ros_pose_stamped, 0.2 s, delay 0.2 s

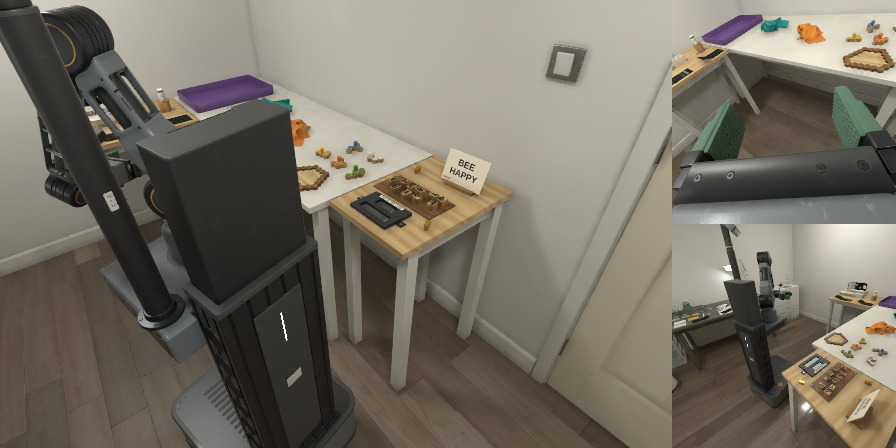R 352 -16 270, 43 -89 -14, -90 -43 -4, 94. Base. Camera -674 294 702, 55 -58 -59, -75 -66 -5
pose: {position: {x: 0.3525, y: -0.0158, z: 0.2699}, orientation: {x: 0.631, y: -0.415, z: 0.563, w: 0.337}}
gripper: {position: 0.0940}
base: {forward: 0.0000, left: 0.0000, turn_left: 0.000}

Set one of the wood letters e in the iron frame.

pose: {position: {x: 0.3528, y: -0.0159, z: 0.2698}, orientation: {x: 0.631, y: -0.415, z: 0.563, w: 0.337}}
base: {forward: 0.0225, left: -0.0020, turn_left: -0.195}
